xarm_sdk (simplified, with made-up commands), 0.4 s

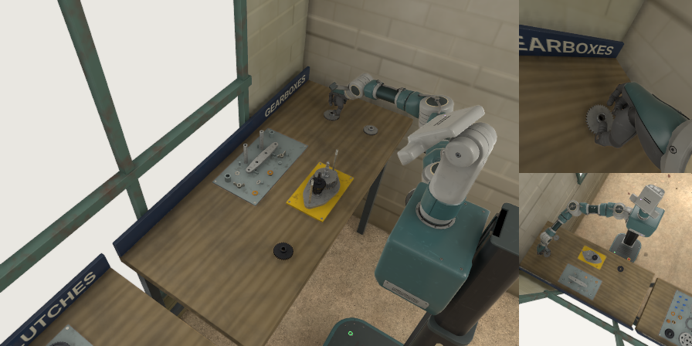R 576 -644 31, 15 15 -98, 71 -71 0, 21, tips 16 22 106, 17 72 107, 7 44 74, -10 40 66, -21 40 59. Base. Camera 64 644 1091, 39 -56 -73, -82 -57 0
arm.set_servo_cartesian([575.8, -643.6, 30.6, 179.9, -12.0, 45.0])
arm.set_gripper_position(187)
arm.move_thumb(16.4, 22.0, 106.1)
arm.move_index(16.9, 72.2, 107.3)
arm.move_middle(6.7, 43.9, 73.6)
arm.move_ring(-9.7, 40.3, 65.7)
arm.move_little(-21.1, 39.5, 59.4)
base.move(0.0, 0.0, 0.0)

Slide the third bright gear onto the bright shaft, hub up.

arm.set_servo_cartesian([575.2, -644.1, 10.7, 179.9, -12.0, 45.0])
arm.set_gripper_position(188)
arm.move_thumb(16.4, 21.9, 106.1)
arm.move_index(16.7, 71.9, 107.1)
arm.move_middle(6.7, 44.0, 73.4)
arm.move_ring(-10.3, 40.0, 65.5)
arm.move_little(-20.8, 39.5, 59.4)
